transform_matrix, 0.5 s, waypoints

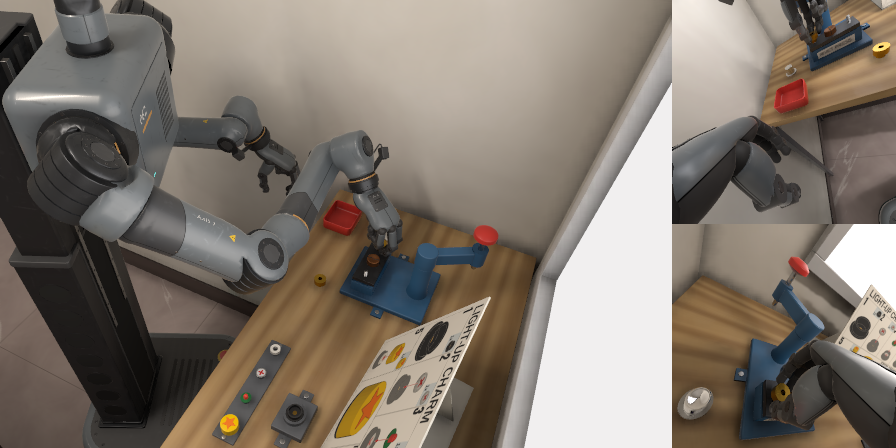R 554 33 80, 0 0 -100, 60 -80 0, 23, tips 17 27 124, 25 67 124, 6 66 125, -13 40 66. L 314 237 44, -10 -1 -99, -99 -5 10, 40, tips 17 -18 123, 26 -75 124, 6 -75 125, -13 -40 67. Base. Camera 386 -759 932, 6 70 -71, 100 -2 6
right matrix: 0.803 0.595 0.001 0.554 0.595 -0.803 -0.003 0.033 -0.001 0.003 -1.000 0.080; gripper: 0.023; thumb: 0.017 0.027 0.124; index: 0.025 0.067 0.124; middle: 0.006 0.066 0.125; ring: -0.013 0.040 0.066
left matrix: 0.052 -0.993 -0.104 0.314 -0.999 -0.051 -0.011 0.237 0.005 0.105 -0.994 0.044; gripper: 0.040; thumb: 0.017 -0.018 0.123; index: 0.026 -0.075 0.124; middle: 0.006 -0.075 0.125; ring: -0.013 -0.040 0.067
base: 0.000 0.000 0.000

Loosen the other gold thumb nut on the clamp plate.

right matrix: 0.604 0.797 0.002 0.555 0.797 -0.604 -0.003 0.032 -0.001 0.003 -1.000 0.078; gripper: 0.005; thumb: 0.017 0.039 0.120; index: 0.025 0.061 0.123; middle: 0.006 0.059 0.123; ring: -0.013 0.040 0.065
left matrix: 0.051 -0.993 -0.104 0.314 -0.999 -0.051 -0.010 0.236 0.005 0.105 -0.994 0.044; gripper: 0.041; ring: -0.013 -0.040 0.066
